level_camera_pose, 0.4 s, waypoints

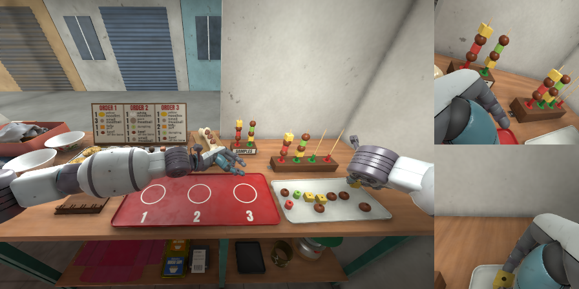R 555 443 392, 11 86 49, 97 0 -23, 9, tips 21 37 153, 23 80 154, 9 54 87. L 96 402 430, 87 44 -22, -23 -3 -97, 16, tips 21 -32 153, 23 -83 155, 8 -54 92. Base. Head 10 34. Camera 508, 0 56 83, 100 0 0
R639611348511586549597500477009t500500500i500500500m500500500 L524600357587544478477497403016t500500500i500500500m500500500 B500500500 E500500

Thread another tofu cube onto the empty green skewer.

R631591359505586550599500490000t501506499i501494499m500500495 Li500501500
